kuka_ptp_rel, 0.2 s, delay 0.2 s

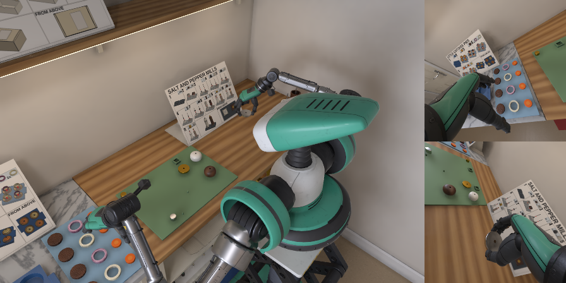R joints 79 83 -65 105 104 -64 -24, 484 -334 176, 2 -1 -100, 73 69 1, 43, tips 16 17 124, 24 74 125, 6 76 125, -10 43 56, -22 42 51. L joints -4 55 56 126 64 -108 16, 342 480 239, 0 0 -100, -96 -26 0, 96, tips 15 12 123, 21 -106 124, 4 -106 125, -13 -107 122, -28 -104 102. Torso joints 264. Base. Camera -231 654 1037, 52 -55 -65, -73 -69 0

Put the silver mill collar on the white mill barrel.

R: PTP_REL {A1 -0.44, A2 1.90, A3 1.29, A4 -6.06, A5 3.25, A6 -2.95, A7 -6.70}
R: GRIP(28.7)
